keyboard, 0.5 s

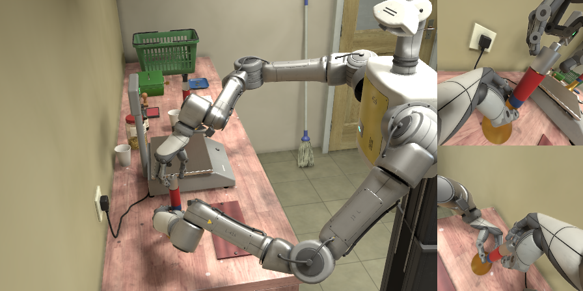R -166 721 1091, 2 100 4, -83 4 -56, 37, tips 14 24 134, 26 77 135, 7 78 135, -11 43 71. L -174 852 1092, 22 46 86, 97 0 -25, 23, tips 14 -25 134, 25 -64 135, 6 -66 135, -11 -65 131. Base. Camera 941, -2 49 87, 100 4 0

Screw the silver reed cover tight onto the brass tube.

R> q50 l1 x1 L> x15
